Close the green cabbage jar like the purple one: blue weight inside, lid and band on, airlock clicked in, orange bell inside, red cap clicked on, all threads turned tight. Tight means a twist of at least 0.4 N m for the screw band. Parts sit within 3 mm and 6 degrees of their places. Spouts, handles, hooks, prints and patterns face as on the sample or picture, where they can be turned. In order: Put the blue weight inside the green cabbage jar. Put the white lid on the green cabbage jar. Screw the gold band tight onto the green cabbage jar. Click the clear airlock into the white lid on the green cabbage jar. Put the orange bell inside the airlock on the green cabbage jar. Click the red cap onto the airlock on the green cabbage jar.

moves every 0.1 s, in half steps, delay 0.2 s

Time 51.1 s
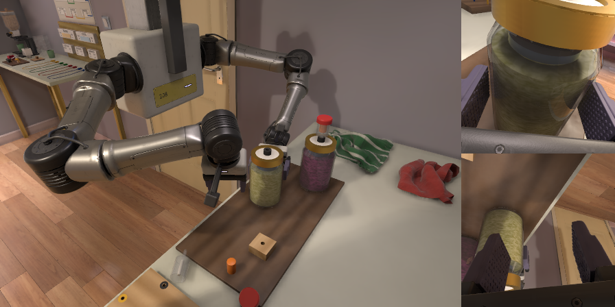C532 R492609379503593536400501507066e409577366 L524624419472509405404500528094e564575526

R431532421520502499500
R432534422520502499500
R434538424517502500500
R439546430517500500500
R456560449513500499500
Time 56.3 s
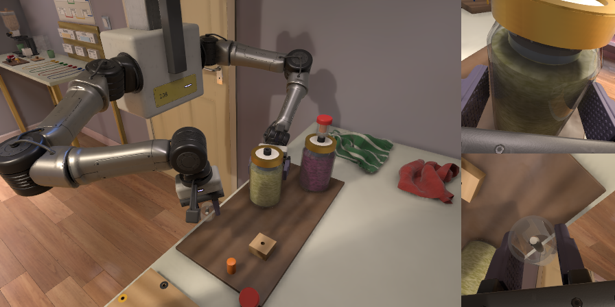C532 R486614373515599503403515479035e398577366 L524624419472509405404500528094e564575526

R551454553464486489500
R551454553465484487500
R551454553466484488500
R551452553465486490500
R553450553464486489500e581472511
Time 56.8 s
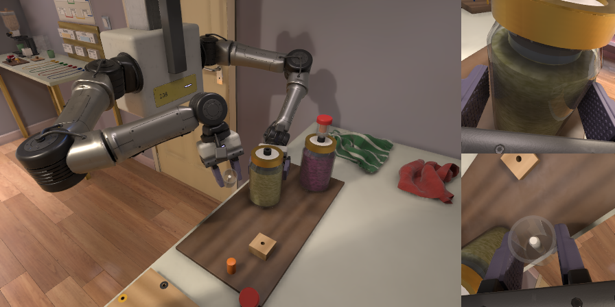C532 R499602387527593474409516461035e414574366 L524624419472509405404500528094e564575526

R552452554464486489500
R551452553464486489500
R551450556464486489500
R551452556465486490500e576450527
R551454553466486488500e571426531
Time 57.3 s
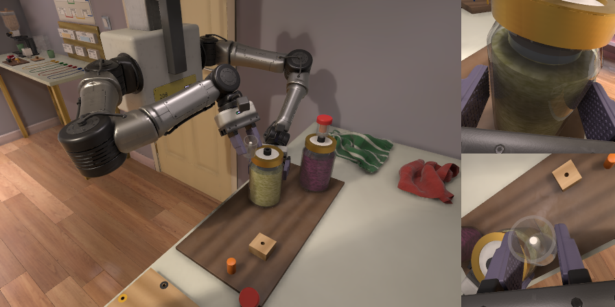C532 R513589402540577450416509446035e435567370 L524624419472509405404500528094e564575526

R547460548468486490500e560420530
R535484540476488493500e546440528
R525508527482492494500e534458524
R512526514e521486515
R504528505e509508504
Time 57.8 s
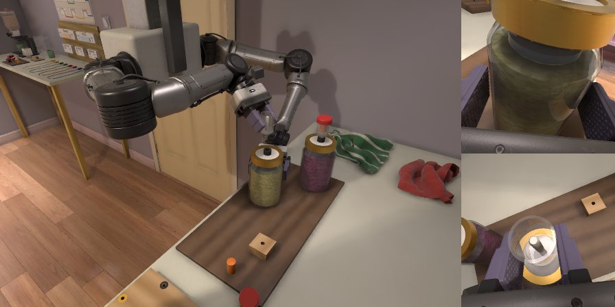C532 R523583413552559438423500436035e449551378 L524624419472509405404500528094e564575526

R500520500500500500500e503510500
hold
hold
R500500500
R500502500500500500490
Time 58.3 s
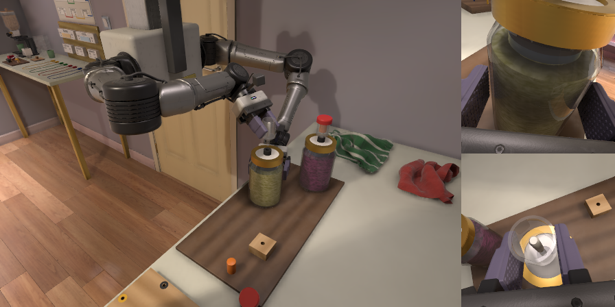C532 R524587414552558437423500436035e451551378 L524624419472509405404500528094e564574526

R500510500
R500518500499498502500
R500520500
R500520500
R500520500
R500520500
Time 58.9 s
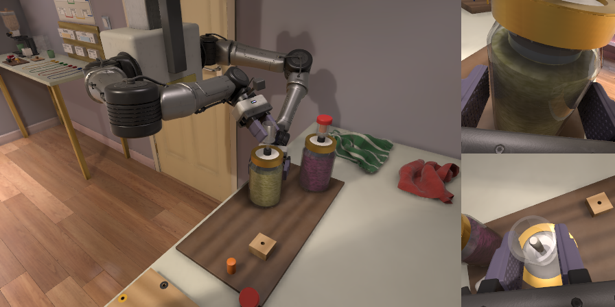C532 R524591414552558437424499435035e451554378 L524624419472509405404500528094e564574526

R500516500
R500516500
R499516502
R496516502
R496518502502500501500
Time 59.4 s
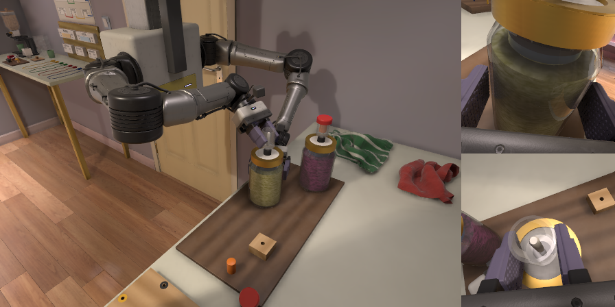C532 R524595414553557437424499435035e451556378 L524624419472509405404500528094e564574526

R495522504
R495524504
R495526504
hold
hold
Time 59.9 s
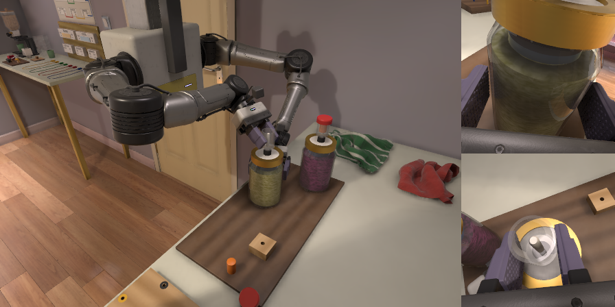C532 R524595414553557437423500436035e452557378 L524624419472509405404500529094e564575526

R496516502
R499508502
R500502500
R500498500
hold
hold
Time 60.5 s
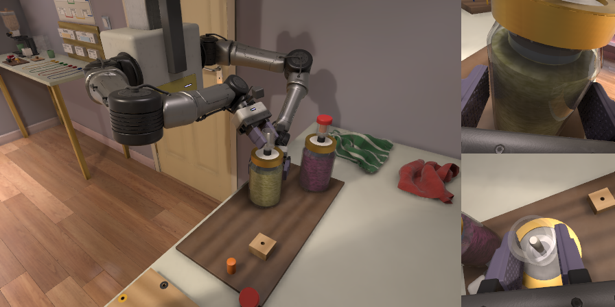C532 R524595414553557437424500436035e451557378 L524624419472509405404500529094e564575526

R501498498
R501500498500500500510
hold
hold
hold
R500502500
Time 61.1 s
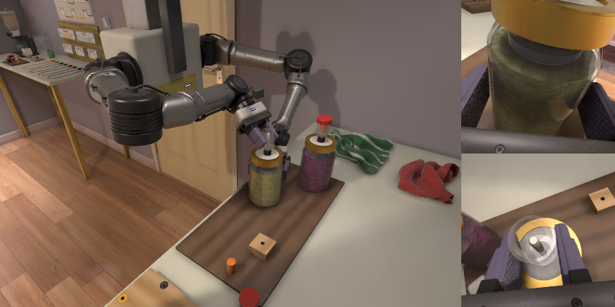C532 R524595414553557437424500435044e451557378 L524624419472509405404500528094e564574526

hold
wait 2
R497490505e504482505
R492474511e504458508
R483450520503500502500e498440506
R474432526507500505505e494438508
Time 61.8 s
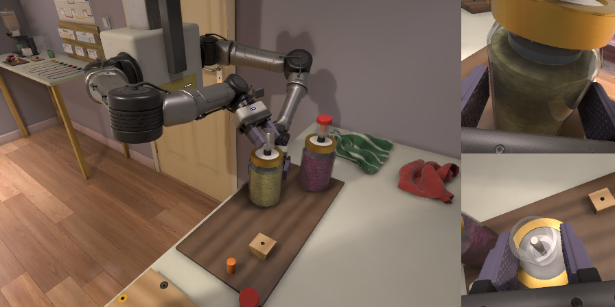C532 R524593415553557437424500435045e451553378 L524624419472509405404500528094e564575526

R468426524507500507500
R464434516509500509500e477444501
R465462494509500509500e460448491
R466492468510500507500e445478478
R463524442509500509500e429510465
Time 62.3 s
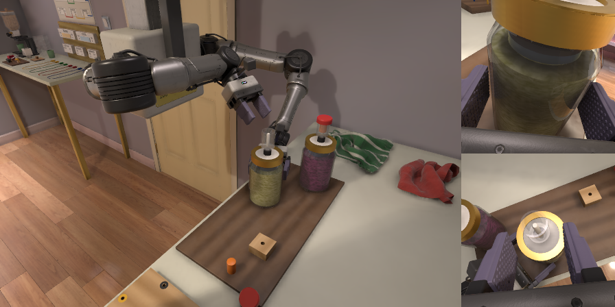C532 R516577419550564441424500435050e446538379 L524624419472509405404500528094e564574526

R462540426509500509500
R464550416509500509500
R466552410510500507500
R470552408510500507500
R474552405509500509500
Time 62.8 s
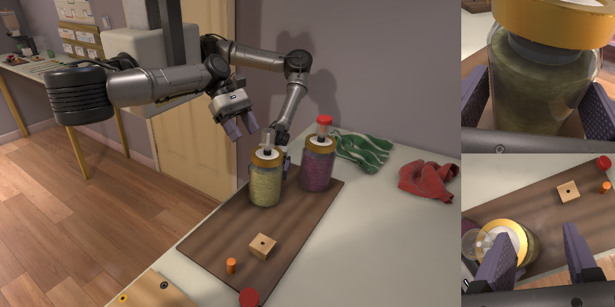C532 R506587400545572447424500435050e426546369 L524624419472509405404500528094e564575526

R478552403509500509500
R480552404510500507500
R484550405510500507500
R488550403509500509500
R494550402509500509500
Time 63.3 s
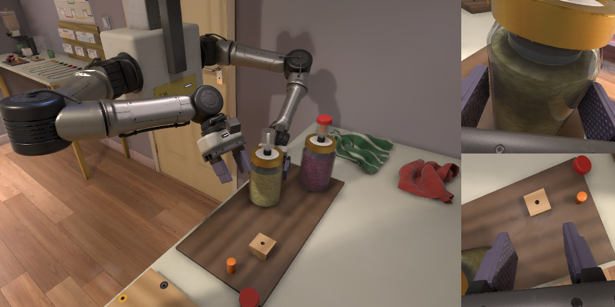C532 R501600375539579454424500435050e407555365 L524624419472509405404500528094e564575526

R496550406510500507500
R497548414508500506500e493510500
R499552428507500505500e503512500
R501562454505500503500
R500574476
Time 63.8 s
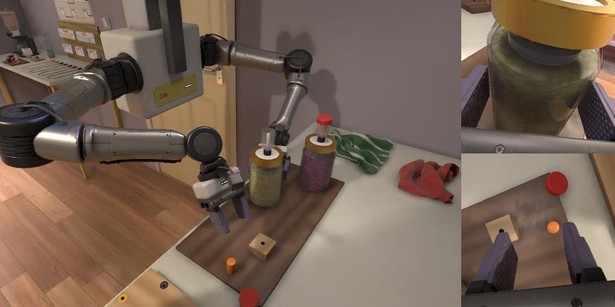C532 R500614351534585460424500435050e404560365 L524624419472509405404500528094e564575526

R501562491
R501540498
R500518500
hold
hold
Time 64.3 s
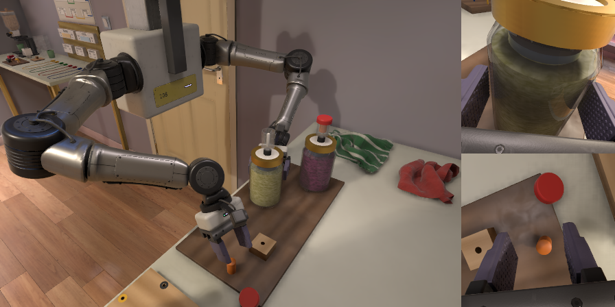C532 R500627348533586461424500435050e405566365 L524624419472509405404500528094e564575526

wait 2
R500508500500500500483
R500520500
R499532502
R499536502
R500532500
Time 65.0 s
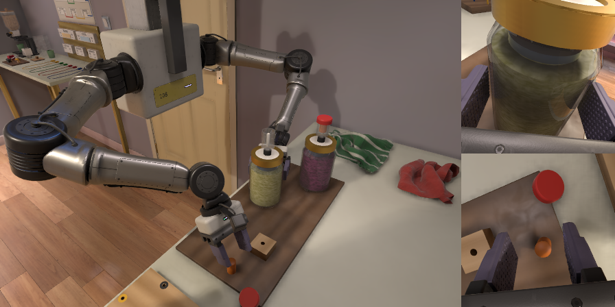C532 R500630348533586461424500435047e406567365 L524624419472509405404500528094e564575526

R500524500
R500514500
hold
hold
R498498499500500500483
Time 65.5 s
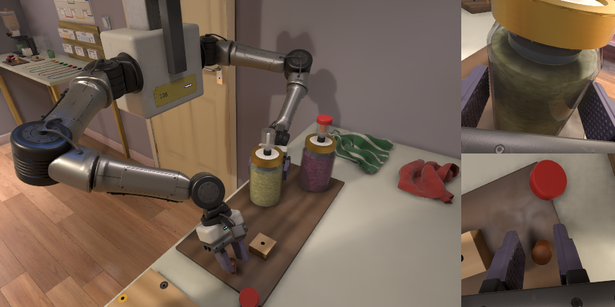C532 R500636348533586461424500435033e407570365 L524624419472509405404500528094e564575526

hold
hold
hold
hold
hold
R500500500500500500494
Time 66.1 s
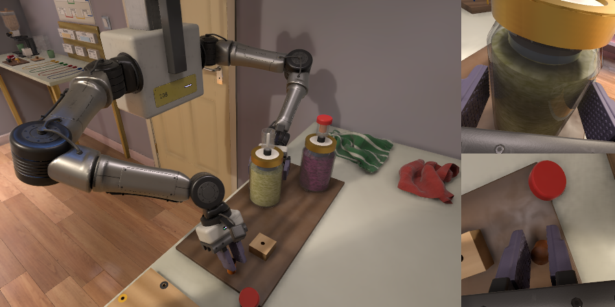C532 R500636348533586461424500435020e407570365 L524624419472509405404500528094e564575526

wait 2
R500486500500498500500e498484499
R502470501500494500500e498478499
R505440506500490500500
R507420517500488500500
R517410539500484500500
R525410557499484502500
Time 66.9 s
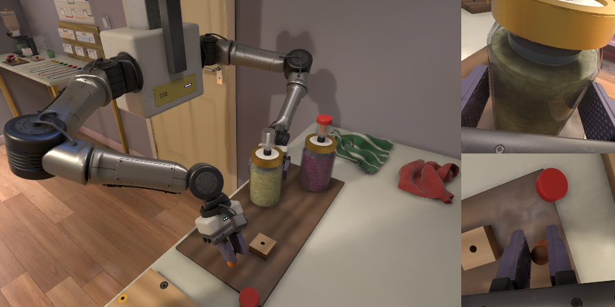C532 R500625350536586463428500430020e405564365 L524624419472509405404500528094e564574526

R534418576499482502500
R537424583500484500500e532460503
R537428585502484501500
R536428584502484501500
R536430587500482500500
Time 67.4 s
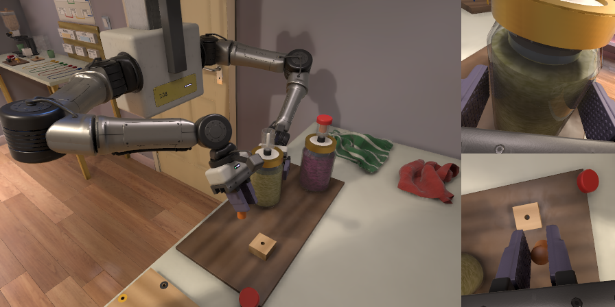C532 R508603369540586469439499420020e411555365 L524624419472509405404500528094e564575526

R536430587500482500500
R537428585500484500500e551458514
R536428584500484500500e553454518
R537428585501484498500e554456521
R536432584501484498500e554458524
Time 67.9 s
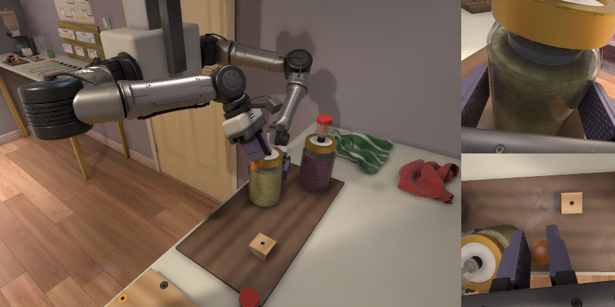C532 R518585391545586475452499412020e423545369 L524624419472509405404500528094e564575526

R535434579500484500500
R531444571500486500500
R524472556502488501500
R517502539500492500500
R508524520
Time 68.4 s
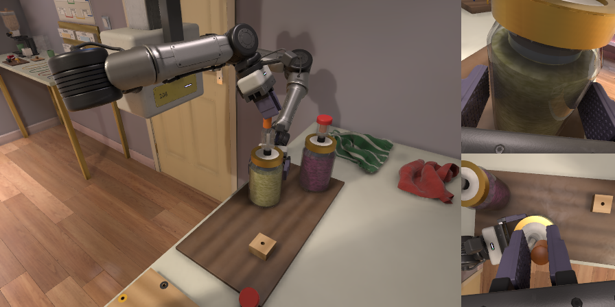C532 R526570411548586481464500407020e436536375 L524624419472509405404500528094e564575526

R503530507
R500520500
hold
hold
hold
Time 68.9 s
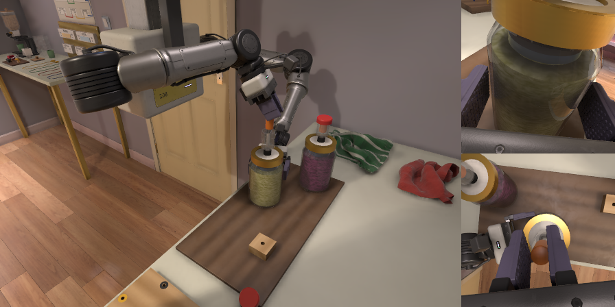C532 R527575413548586482465500406020e438538375 L524624419472509405404500528094e564575526

R498512499
R498526499
R498534499
R500534500
R500530500
R500522500500500500510e500502500
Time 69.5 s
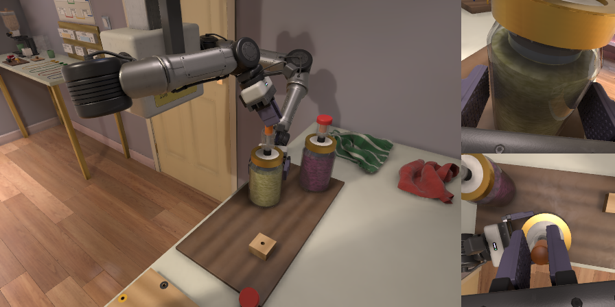C532 R527581413548586482465500406020e438542374 L524624419472509405404500528094e564575526

R500510500500500500506e500500500
hold
R500500500
hold
hold
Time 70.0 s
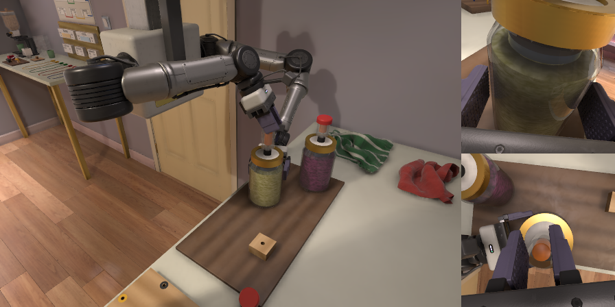C532 R527584413548586482465500406026e438543374 L524624419472509405404500528094e564575526

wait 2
R500488500500502500500
R500474497503506500540
R500458493506512499500
R499454484508520499500
R497476466510522500500
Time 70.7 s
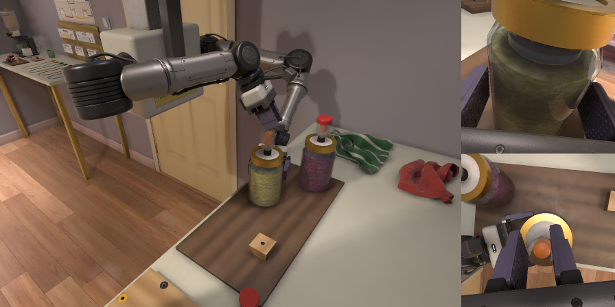C532 R527579413547586482461502408028e438541374 L524624419472509405404500528094e564575526

R497510446510522500500
R496536426511526498500e470522484
R493548414511528498500
R488554406511530498500
R487558405513532499500
